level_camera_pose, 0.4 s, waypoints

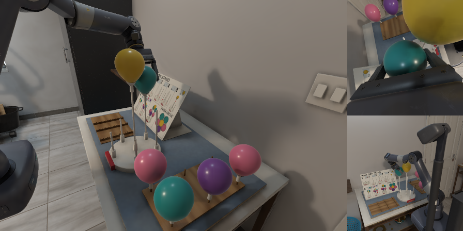R -107 173 661, 32 82 -47, -84 2 -54, 98. Base. Camera 1340, 2 45 90, 100 -5 0
R473543415532582453416502446098 B500500500

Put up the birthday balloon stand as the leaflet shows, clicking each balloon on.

R473545415532582453416502446088
